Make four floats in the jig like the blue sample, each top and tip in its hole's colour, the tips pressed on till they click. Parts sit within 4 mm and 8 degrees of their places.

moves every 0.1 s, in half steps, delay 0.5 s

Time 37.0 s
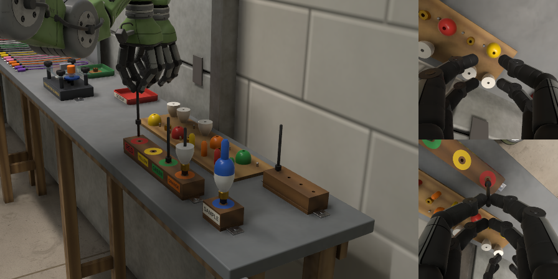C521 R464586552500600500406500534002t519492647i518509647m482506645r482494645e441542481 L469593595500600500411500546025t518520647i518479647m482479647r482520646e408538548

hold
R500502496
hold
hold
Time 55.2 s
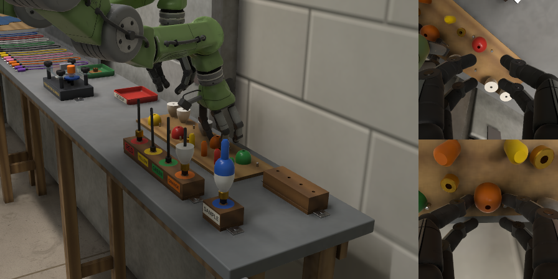C521 R511620562522597514446500584033t518476647i518524647m482523647r482477647e458545488 L479593578500600500406500534030t518523647i518477647m482477647r482523646e411540542

R492430467501510498500i500493498
R485430438498518499500 L501500496
R480436419500524500500 L517512496
R479442412500524500500 L538528496
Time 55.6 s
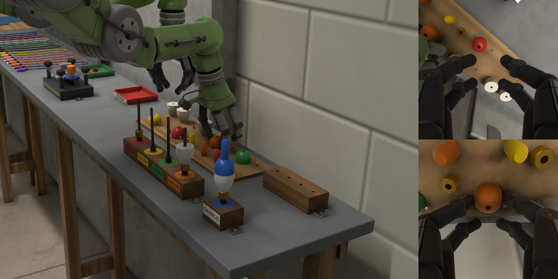C521 R511620562521597514446500584032t518476646i518524646m482518645r482482645e458545488 L479593578500600500406500534030t518523647i518477647m482477647r482523646e411540542

R478450408497524501500 L556544498
R480452408497524501500 L567552498
R479456406497524501500 L565550499
R477458405498524499500 L555542498
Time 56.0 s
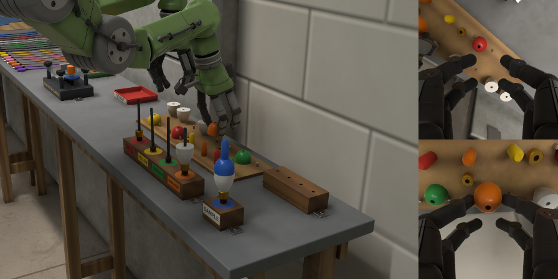C521 R509608556523597512453500588032t518476646i518524646m482518645r482483645e454549482 L479594578500600500406500534030t518523647i518477647m482477647r482523646e412540542

R476458403498524499500 L537530497
R475460404497524501500 L523518496
R476464413499522502500 L510508497
R480470426499518502500
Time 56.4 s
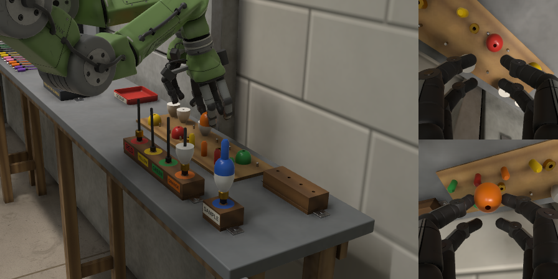C521 R506598539525596509466499594032t518476646i518524646m482518645r482483645e448555469 L488601578499600500406499534030t518523647i518477647m482477647r482523646e421539545

R486480447497514501500
R492488467497510501500
R496494483i500494499r500499501
Rt500504500
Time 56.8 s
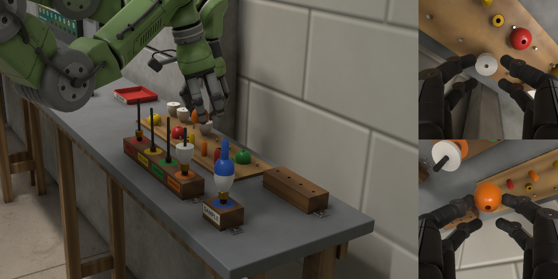C521 R501588517526596505485499599032t518476646i518524646m482518645r482483645e441557457 L499609578499600500406499534030t518523647i518477647m482477647r482523646e430536547

R498498499498500499500r500499500
L498498499
hold
hold
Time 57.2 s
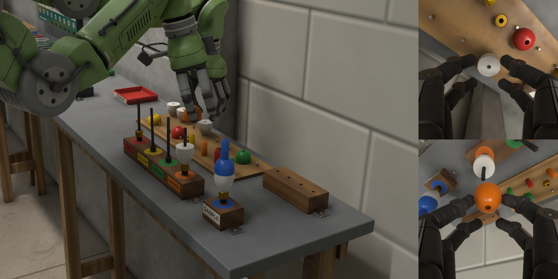C521 R499584505526597502495499600032t518476646i518524646m482518645r482483645e437556451 L500610578500600500406500534030t518523647i518477647m482477647r482523646e430536547

hold
hold
L496496500
hold
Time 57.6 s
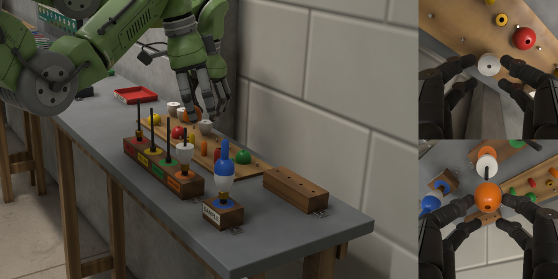C521 R499584504526597501496500600032t518476647i518524647m482518645r482482645e437556451 L500610578500600500406500534030t518523647i518477647m482477647r482523646e430536547

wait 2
R491504496 L498512499
R483510495 L498526499
R483514495 L496530499
R486512497 L497526497t500496500i500503500m500503500r500498500
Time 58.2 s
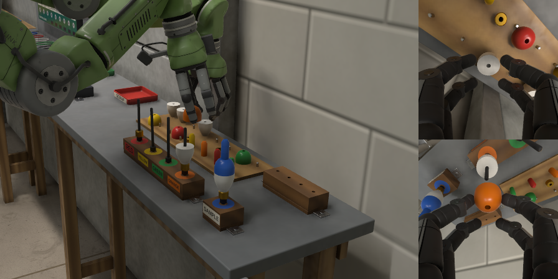C521 R499584504526597501496500600032t518476647i518524647m482518645r482482645e437556451 L500610579500600500406500534030t518523647i518477647m482477647r482523646e430536547

R493512497 L498518499t500491500i500509500m500508500r500492500
R496512499 L498510499t500496500i500503500m500503500r500497500
R498514499 L496506499t500495498i500507498m500507498r500493498
R498514499 Lt500496498i500507498m500507498r500494498
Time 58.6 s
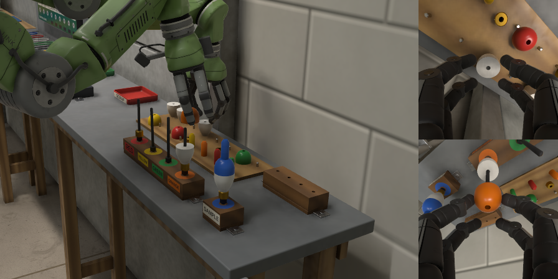C521 R497585504526597501496500600032t518476647i518524647m482518645r482482645e436557449 L500612579500600500406500534030t518523647i518477647m482477647r482523646e430536547

R498508499
Li500505499r500495499
R498500499 Li500504499
Lt500496499m500504499
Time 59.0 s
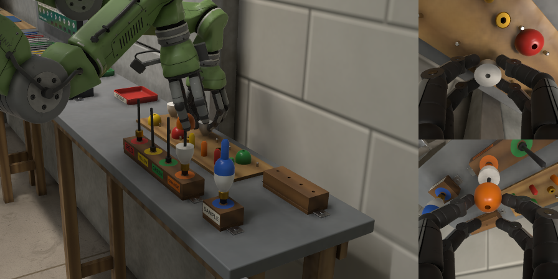C521 R496588504526597501496500600032t518476647i518524647m482518645r482482645e435558448 L500617578500600500406500534018t518516647i518482647m482482647r482518646e431537547

R498502499 L498494499
R498520499 L498470499
R497538501t500503499i500495499 L495444496
R496536500t500501500i500498500 L475430482500496500500
R496524499t500499500i500501500m500501500 L454430465500494500500
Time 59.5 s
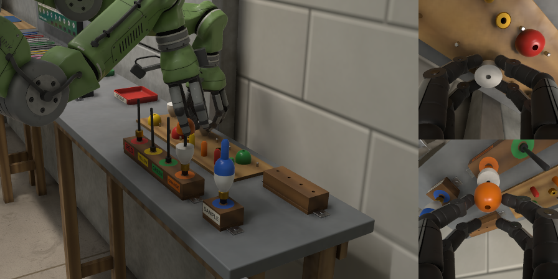C521 R496590504526597501496500600032t518476647i518524647m482518645r482482645e434559448 L500617578500600500406500534015t518515646i518485646m482484646r482516646e431537547

R496510499t500499500i500501500m500502500r500498500 L435434453499494502500
R496504499t500498500i500502500m500503500r500497500 L428438448499492502500
Rt500497500i500503500m500503500r500496500 L425444445499492502500
R498498499t500495500i500505500m500506501r500493501 L424448442499492502500
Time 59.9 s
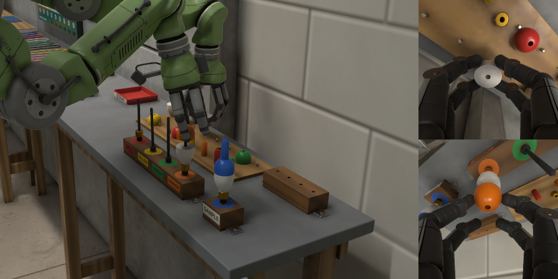C521 R496594504526597501496500600032t518476647i518524647m482518645r482482645e434560447 L499611578500600500406500534014t519515646i518484646m482484646r482516646e429537547

R500472500i500503500m500507501r500493501 L423448444499492502500
R501446503500502500500t500499499m500507501r500494501 L425450445499492504500
R510436523500510504500r500496501 L432456450499494504500
R520446548500520511500t500504500i500496500m500498501r500502501 L441464458499494502500
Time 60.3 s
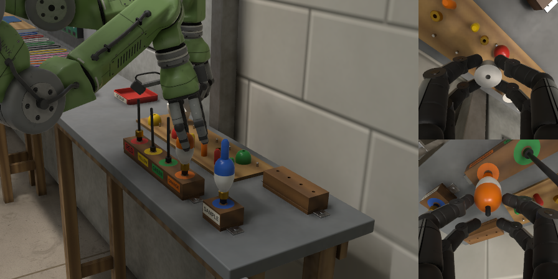C521 R495597504526597501496500600035t518475647i518526647m482519645r482481645e433561446 L490599571501600500405501531014t519515646i518484646m482484646r482516646e416542540

R532482573501528513500t500505500i500494500r500505500 L457474468
R539522586501530513500t500505500 L473484481
R540548591503528514500t500506500i500494500m500495500r500505500 L487494490e487476495
R537556587505528515500t500504499i500495499m500495499r500505499
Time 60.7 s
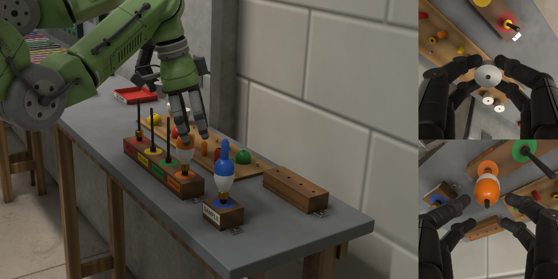C521 R495592504526597501496500600043t518470647i518529647m482526646r482474646e434560448 L473586558501600500403501525014t519515646i518484646m482484646r482516646e402543532

R535560580506530513500t500505499i500493498m500493498r500507498 L497500497499498502500
R532560577508528512500t500501500i500498500m500499500r500501500
R527558568509526510500t500504499i500495499m500496499r500504499
R523550556508522507500t500499501i500502501m500502501r500497501
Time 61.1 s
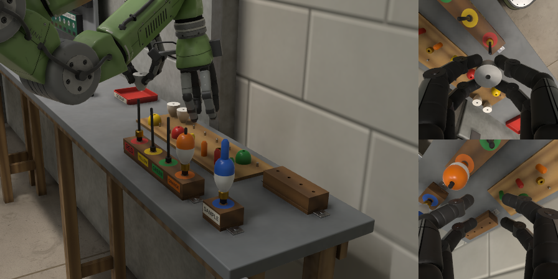C521 R501588518517599497514501599034t518475647i518525647m482525647r482476647e446554463 L463580550501600501402501522014t519515646i518484646m482484646r482516646e393541528

R516538541507516505500m500501501
R509524525507510505500
R503514510t500499500
R500504500503502499500
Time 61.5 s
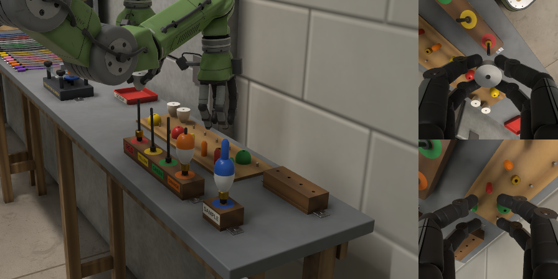C521 R509601536506600496534502594022t518480646i518519646m482519645r482482645e458550478 L463580550500600500402500521014t519515646i518484646m482484646r482516646e392539528

hold
hold
R498520499 L496506494t500497499i500505498m500506498
R500540500 L495512490i500506498r500495499
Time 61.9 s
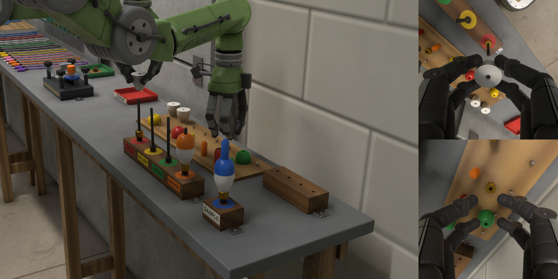C521 R512609545500600499546501589024t518480647i518520647m482520647r482480646e464544485 L463580550500600500402500521014t519515646i518484646m482484646r482516646e392539528

R499548497 L496514488
R501542498t500503500i500497500m500497500r500502500 L497512490
R499530497t500505500i500495500m500495500r500508500 L498512495
R498516499t500505500i500495500m500495500r500504500 L499512497
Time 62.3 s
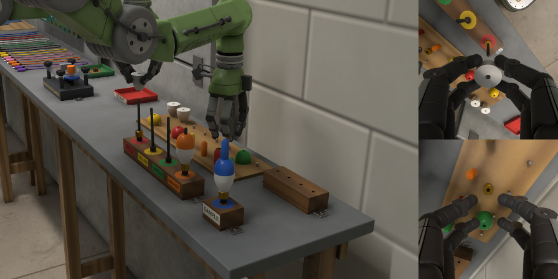C521 R512610546500600500546500589025t518479647i518520647m482520647r482480646e464544485 L463580550500600500402500521014t519515646i518484646m482484646r482516646e392539528

Rt500505500i500495500m500495500r500505500 L498514499
Rt500505500i500495500m500495500r500505500 L496516499
R497500497t500502499i500496499m500497499r500503499 L498510499
Rt500504498i500492497m500495498r500505498
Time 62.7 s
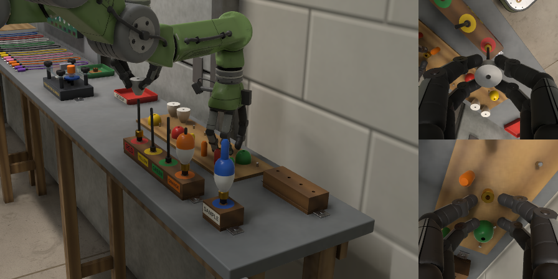C521 R513619546500600499546501589024t518480647i518520647m482520647r482480646e465544486 L463583548500600500402500521014t519515646i518485646m482484646r482516646e391541527

Ri500493497
Rt500507498i500491497m500495498r500505498
R497496497m500496499r500504499 L499502497
R498474495500504500500t500506498 L499524497
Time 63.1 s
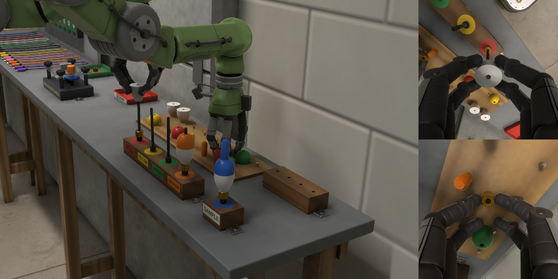C521 R513621546500600500547500589015t518485647i518516647m482514647r482486646e465543487 L462586548500600500402500521014t519515646i518485646m482484646r482516646e391542527

R495446491500508500500 L499550497
R484426481500516500500 L496566499
R470420467500522500500 L496568499t500498500i500504499m500504499
R459422452500526500500 L497550497t500499500i500501500m500501500r500499500
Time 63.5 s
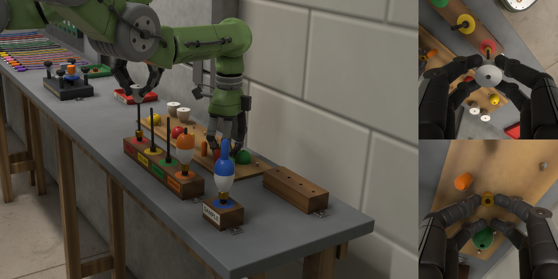C521 R513621546500600500546500589014t518485647i518515647m482510645r482490645e465544486 L463587548500600500402500521014t519515646i518485646m482484646r482516646e391543527

R452428442499528502500 L499526497t500501500i500499500m500499500r500501500
R446436436497528501500 L499510497i500499500m500499500r500501500
R442444434497528501500 L498504499t500502500i500498500m500498500r500502500
R441450432499528502500 L498502499t500503500i500497500m500497500r500503500
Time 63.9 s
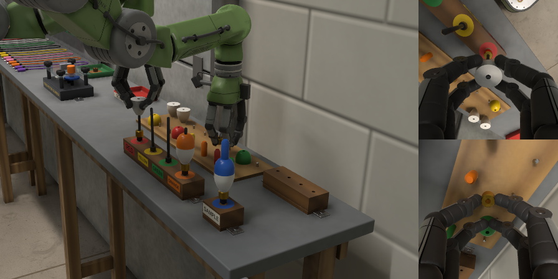C521 R511612544500600500552500586014t518486647i518515647m482507645r482493644e463547483 L463596548499600500402499521014t519515646i518485646m482484646r482516646e390547527

R441454432499526502500 L498498499t500502500i500498500m500498500r500502500
R445462438497524501500 L499472497t500507500i500493500m500493500r500507500
R452470447497520501500 L500450504t500510500i500490500m500490500r500510500
R464478460497514501500 L507460537
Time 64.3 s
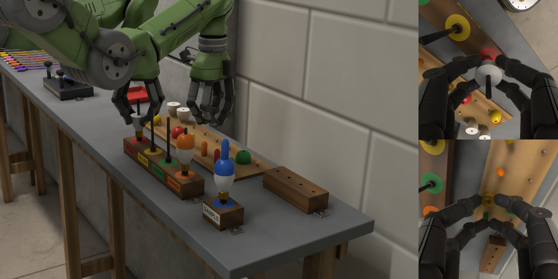C521 R502597533501600501567499574014t518485647i518515647m482507645r482493644e455553474 L463604548500600500402500521017t519516647i518484646m482483646r482517647e389551527

R478486474497510501500 L514488570i500494500
R490494487 L528514588
R497500497499502502500 L541532593e556492539
Re497486497 L551542589e534496524
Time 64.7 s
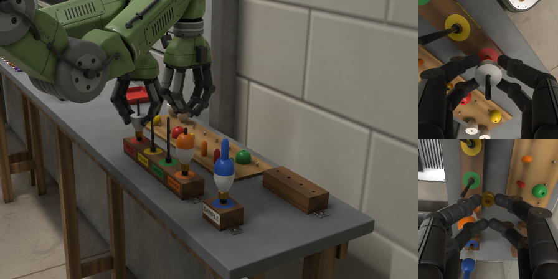C521 R490588519501600501580499560014t518485647i518515647m482507645r482493644e445554462 L462602548500600500402500521023t519520647i518480646m482480646r482520647e389550527

L556542578
L558536559
L558530538
L547518512
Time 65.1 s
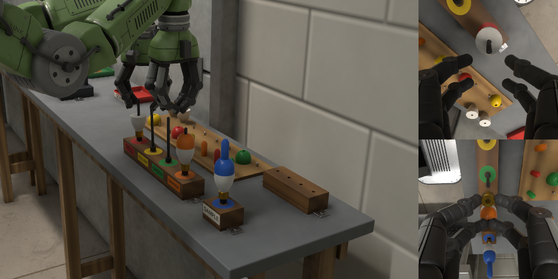C521 R485584512501600500584499554014t518485647i518515647m482507645r482493644e441550456 L465598560500600500402500521041t519529647i518472647m482471647r482529647e396548531

L532508495
L516502491
L504500495501502498500
hold
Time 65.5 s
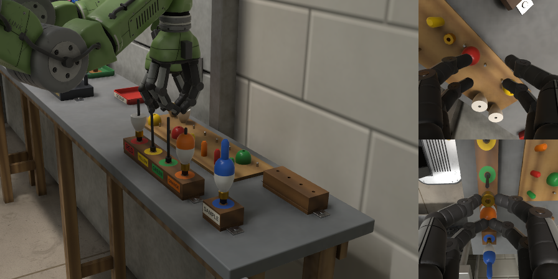C521 R486585513500600500584500554014t518485647i518515647m482507645r482493644e440548456 L475606576499600499402499521041t519529647i518471647m482471647r482529647e409545541

hold
L498498499
hold
R497502501 L499510497
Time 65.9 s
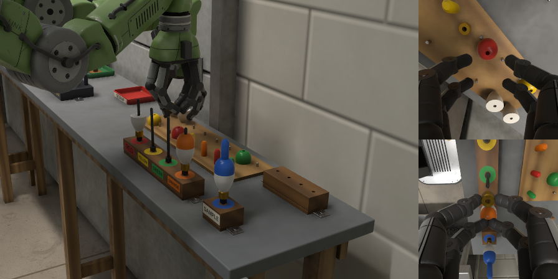C521 R485585513500600500584500554014t518485647i518515647m482507645r482493644e440548455 L484610579499600500402499521041t519529647i518471647m482471647r482529647e416544543

R493506506 L499528497
R492510510 L498542499
R493512508 L498546499
R496510505i500492498r500500501 L498538499t500495500i500505500m500505500r500495500
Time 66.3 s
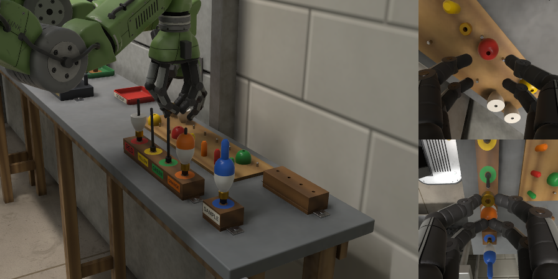C521 R485585513500600500584500554014t518485647i518515647m482507645r482493644e440548456 L484610579500600500402500522041t519529647i518471647m482471647r482529647e416544543

R497510501 L498524499
R498512499 L498510499t500495500i500505500m500505500r500495500
R499516497i500492497m500500499r500500499 Lt500495500i500505500m500505500r500495500
R499512497 Lt499500500i500500499m500505500r500495500
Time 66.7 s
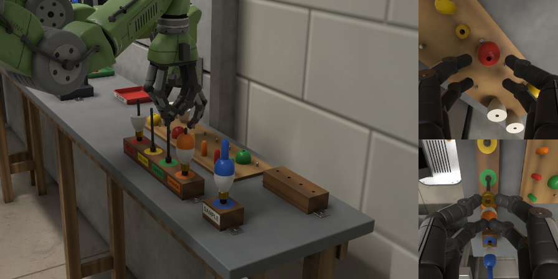C521 R484586514500600500584500554014t518485647i518515647m482507645r482493644e440549456 L484616579500600500402500522041t519529647i518471647m482471647r482529647e416545544

Lt500499500i500502500m500501500r500499500
Lt500495498i500507498m500504498r500496498
hold
Li500508499m500504499r500496499
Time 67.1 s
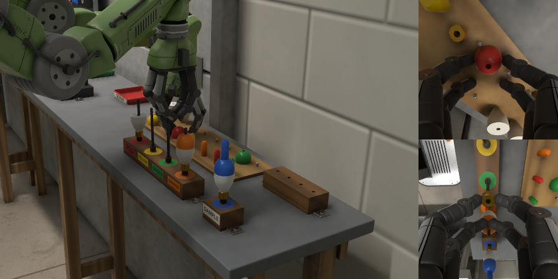C521 R484589515500600500584500554014t518486647i518515647m482507645r482492645e440551456 L484621579500600500402500522034t519524647i518475647m482475647r482525647e417546544

R498512499 L499484497
R496536499 L499458497
R497554497 L490436492i500507498
R497560497 L478422479
R498556499 L464418465
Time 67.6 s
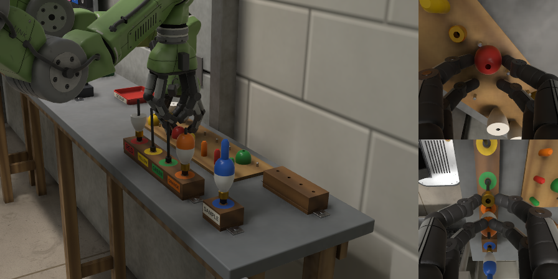C521 R484591515500600500584500554014t518486647i518515647m482507644r482492644e440552456 L484621579500600500402500522032t518523647i518475647m482480646r482520646e416546544

R496552499 L456420453
R497540497t500502499i500496498 L449426448
R499526497t500501500i500499500 L446430445
R498514499t500499500i500501500m500501500r500499500 L448438447
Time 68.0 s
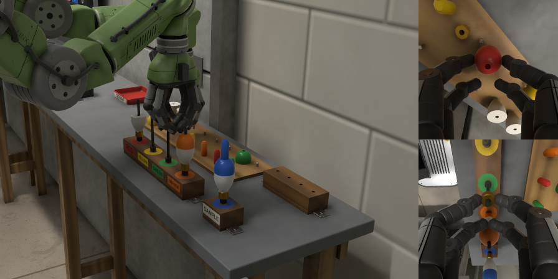C521 R484597515500600500584500554014t518486647i518515647m482507644r482492644e439556455 L484614578500600500402500522032t518523646i518475647m482483645r482517645e415546543

R498508499t500498500i500502500m500502500r500498500 L455446450
R498504499t500498500i500502500m500503500r500497500 L463460462
R500502500t500497500i500503500m500504500r500496500 L474474473
R500486500t500496500i500504500m500508502r500492502 L485484483
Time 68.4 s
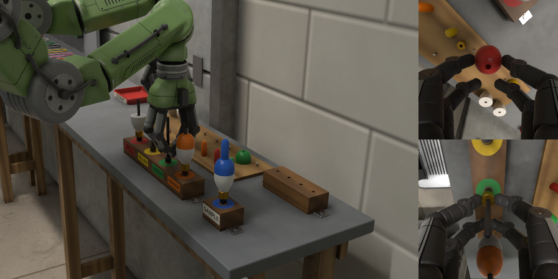C521 R484609515500600500584500554014t518485647i518515647m482507644r482492644e438560454 L476597569501600500402501522032t518523646i518476647m482483645r482517645e406545537

R499460497m500508502r500492501
R499432497m500508502r500493501
R498412499r500495501
R499408502500494500500i500500499m500503501e511454515
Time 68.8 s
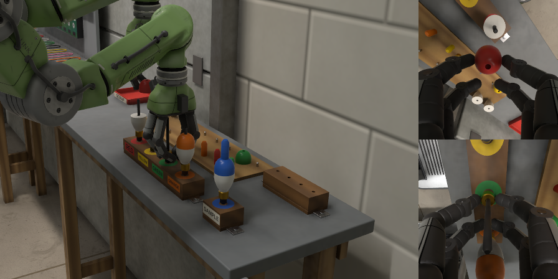C521 R484611515500600500584500554018t518483647i518517647m482509644r482490644e438561454 L467586560501600500402501522032t518523646i518476647m482483645r482517645e397543531

R500424504500482500500m500502501e509444514
R508446514498470499500t500503499i500497499m500499500r500501500e514446518
R519470529498466499500t500505498i500493498m500495498r500505498e521458530
R526492538500464500500t500502500i500499500m500498500r500501500e527472536
